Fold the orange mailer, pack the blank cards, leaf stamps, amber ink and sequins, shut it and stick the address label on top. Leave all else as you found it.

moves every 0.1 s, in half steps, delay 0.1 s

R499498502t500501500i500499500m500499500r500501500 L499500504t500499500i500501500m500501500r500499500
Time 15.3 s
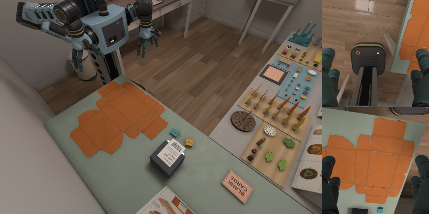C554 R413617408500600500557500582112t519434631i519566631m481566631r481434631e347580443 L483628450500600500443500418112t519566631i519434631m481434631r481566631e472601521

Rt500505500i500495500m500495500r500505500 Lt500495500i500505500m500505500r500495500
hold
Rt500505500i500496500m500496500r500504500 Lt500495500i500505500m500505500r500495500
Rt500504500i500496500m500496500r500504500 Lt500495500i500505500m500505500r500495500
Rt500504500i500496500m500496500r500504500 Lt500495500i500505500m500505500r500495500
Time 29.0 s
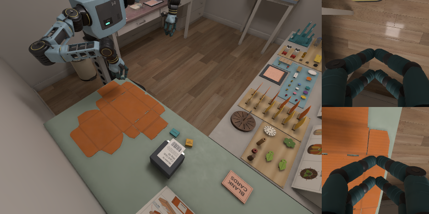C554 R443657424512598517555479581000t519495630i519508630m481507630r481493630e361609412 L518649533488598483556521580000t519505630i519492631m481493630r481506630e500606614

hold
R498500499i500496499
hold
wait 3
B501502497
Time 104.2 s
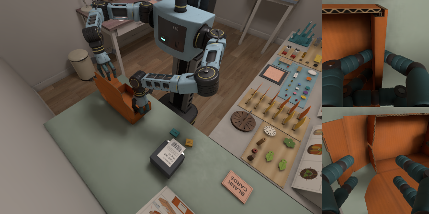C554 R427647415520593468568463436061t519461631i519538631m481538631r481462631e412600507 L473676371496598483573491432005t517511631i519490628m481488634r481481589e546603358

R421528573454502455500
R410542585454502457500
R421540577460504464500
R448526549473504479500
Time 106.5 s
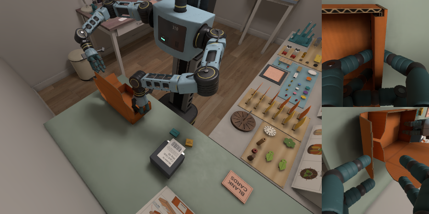C554 R410653432546563438547423456040t519486632i519542631m481545631r481494624e419607534 L473676371496598483573491432005t517511631i519490628m481488634r481481588e546603358

Rr500515489
Rr500514488
Rr500513487
Rr500509488
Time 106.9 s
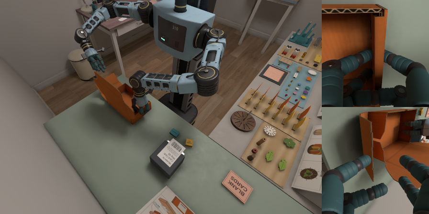C554 R410653432546563438547423456040t519486632i519542631m481545631r481512611e419607534 L473676371496598483573491432005t517511631i519490628m481488634r481481588e546603358

R500506500r500506490
R493542504500498500500r500503492
R488580508r500502492
R491600505r500501493
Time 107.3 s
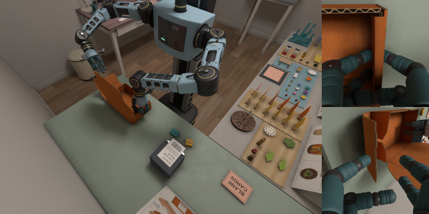C554 R409657432546563438547423456040t519486632i519542631m481545631r481519600e419607533 L473676371496598483573491432005t517511631i519490628m481488634r481481588e546603358

R503596495e493522477
R529562473
R552526451
R569502438
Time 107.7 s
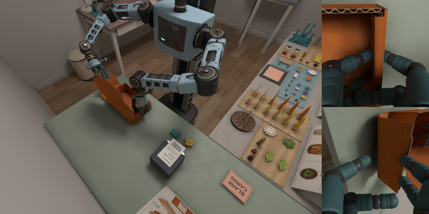C554 R410671430547563438547423457042t519486632i519544631m481545631r481520594e417611529 L473676371496598482573491432005t517511631i519490628m481488634r481481588e546603358

R574496432i500498501
R574492432504500505500i500496501
R575490434507498508500i500495502
R571492437515498516500
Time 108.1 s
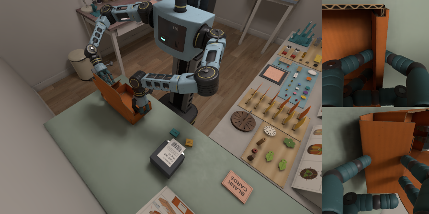C554 R421670420545565439548425455042t519487630i519545631m481545631r481520594e416612524 L474676370497598482573490432005t517513631i519492627m481489634r481481589e546603358

R569502442523500522500t499496502i500490500 Li500508496r500498504
R555514455531500535500t499485508i500483501 L497510503504500501500i500509495r500497503
R536522473538500543500t499476510 Li500510494r500495502
R519528486542500550500t500467511e490464417 Lr500495501
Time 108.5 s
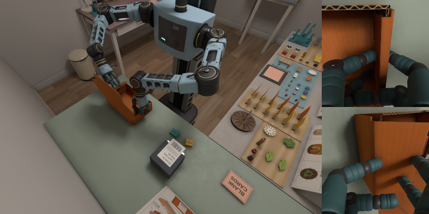C554 R431666411535579450559440446042t518502622i519560630m481545631r481520594e413609515 L474676370497598483572491432004t517515632i519495626m481489634r481481588e546603358

R511528488542502552500t501466509i500479502e495460406 Lr500495501
R504510491542502552500t501496501i500489500
R504512491542502550500t501511499i500491500
R504520491538500543500t500516498
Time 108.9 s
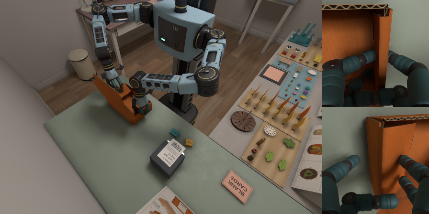C554 R433671410509596474571475434052t519472634i519539632m481546631r481520594e412602499 L474676370497598483573491432004t517515632i519495626m481488635r481480588e546603358

R502524493529500533500
R501520498516500520500
Rt500502499
hold
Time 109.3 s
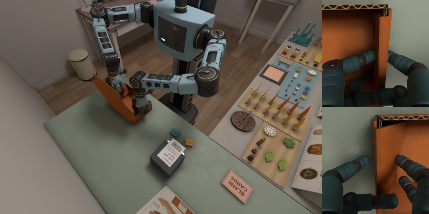C554 R433674409491599489574500432035t519485632i519536632m481546631r481520593e414600485 L474676370496599483573491432004t517514632i519495626m481488635r481480588e546603358

Rr500500501
Rr500500502
Rt500506500i500485497m500492500
Ri500482498m500483500r500500503
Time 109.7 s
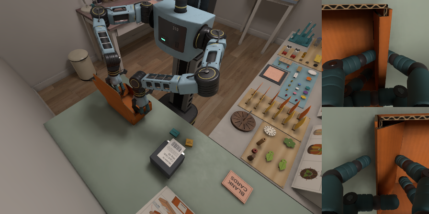C554 R433674409490599489574500432034t519486631i519536632m481545631r481520593e415600484 L474676370496599483573491432004t517514632i519495626m481488635r481480588e546603358

Rm500482500r500499504
Rm500481498r500499505
Rm500481496r500498505
Rm500482495
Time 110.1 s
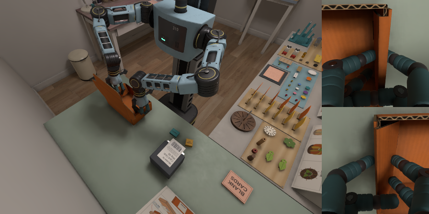C554 R433674408490599489573500432021t519492631i519529632m481527631r481520594e415599484 L474676370496599483573491432004t517514632i519494626m481488635r481480588e546603358

Ri500490498m500482494
Rt500502499m500482493r500498502
Rt500503499m500482493r500499501
hold
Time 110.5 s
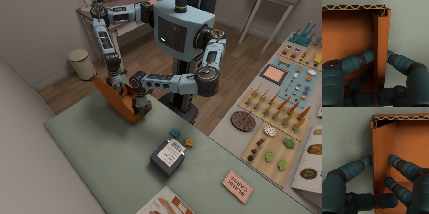C554 R433674408490599489574500433019t519490632i519525632m481521629r481520595e415599484 L473676371496599483573491432004t517513632i519494626m481488635r481480588e546603358

Rt500503499m500485495r500501498
Rt500505499m500484495r500502498
Rt500506498
Rt500508498r500502499
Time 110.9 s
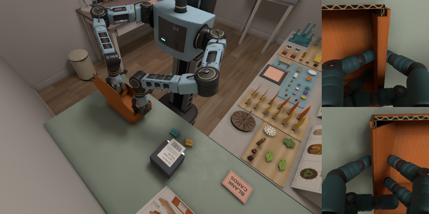C554 R433674408490599489574500433018t519490632i519524631m481520629r481520593e415600484 L473676371496599483573491432004t517513632i519493626m481488635r481480588e546603358

Rt500509497r500500501
R497506505502502499500t500510496
R497512503505502503500
R497518503509502508500 Lr500500507
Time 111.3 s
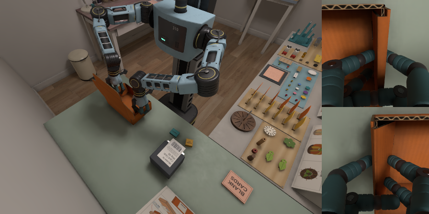C554 R433674408490599490574501433017t519491632i519524631m481520629r481521593e415599484 L473676371496599483573491432004t517513632i519493626m481488635r481480588e546603358

R497520505512502513500t500501499r500498502
R497522505515502514500r500497504
R497524505517502516500r500496507
R495524506517502516500i500495499r500495511
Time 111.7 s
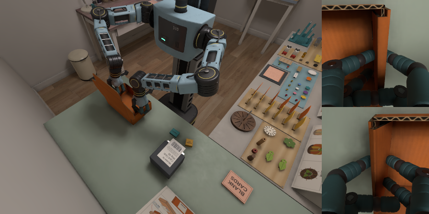C554 R433675408482598496574511433014t519491631i519522631m481518628r481520589e416599480 L473676371496599483573491432004t517513632i519493626m481488635r481480588e546603358

R496524507517502514500i500493498r500496510 Lr500499506
R496524507514502511500t500502500i500491498
R496524507510502505500
R496524507t500499500i500493498m500489495r500500506
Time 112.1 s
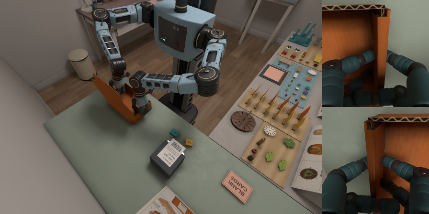C554 R432676409473596503572523434007t519492631i519516630m481514628r481520587e419599474 L473676371496599483573491432004t517513632i519493626m481488635r481480588e546603358

R494524508t500499500i500492498m500488495r500501506
Rm500487495r500501506
Rr500501506
hold
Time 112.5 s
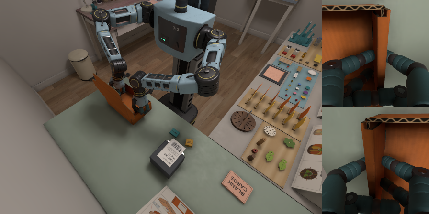C554 R432676409472596504571523434008t519492631i519515630m481514628r481520585e419599473 L473676371496599483573491432004t517513632i519493626m481488635r481480588e546603358

hold
Lt500509500i500489501m500492499
Lt500521500
Li500490500m500492499
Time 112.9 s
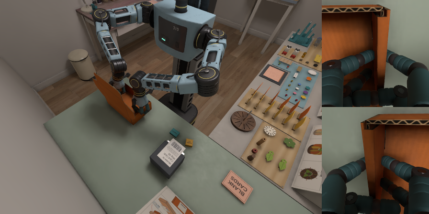C554 R433677408473596504571523434007t519492631i519515630m481513628r481520585e419599473 L473676371496599483573491432010t517516631i519490626m481485634r481480588e546603358

Lt500522499i500488501m500492498r500501508
Lt500512499i500487501m500492498r500503510
Lt500505499i500487500m500491498r500505511
Lt500499500i500487500m500489499r500507513
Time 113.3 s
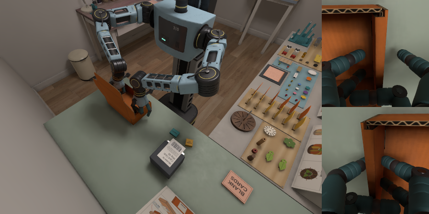C554 R433677408473596504571523434007t519491631i519515630m481513628r481520585e419599473 L474676371496599483573492432048t517540631i519476627m481476632r481478589e546603358

Li500490500m500488499r500508514
Lr500509514
hold
hold
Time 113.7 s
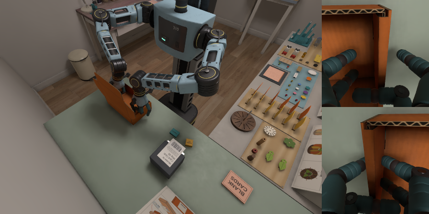C554 R432677409473596504571523434008t519491631i519515630m481513628r481520585e419599473 L473676371495598483573492432057t517538631i519465627m481464631r481481592e546603358

Lr500506511
Lr500504510
Rt500491500i500509500m500505499r500500507 Lr500502508
Rt500481500i500513500m500512500 Lr500501507
R496520507t500480501m500511500 Lr500500507
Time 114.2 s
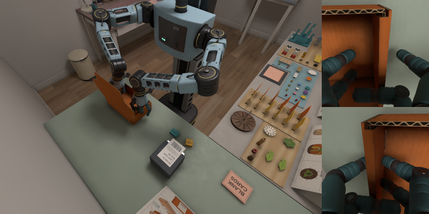C554 R432677409473596504571523434015t519487631i519518630m481516627r481521584e419599473 L473676371496598483573491432058t517538631i519465627m481463631r481480593e546603358

Rt500479500i500514500m500512500r500498510 Lr500500507
Ri500514500m500513500r500495513 Lr500501507
Ri500510500m500513499r500494514 Lr500502508
Ri500505500m500509500r500494514 Lr500504509
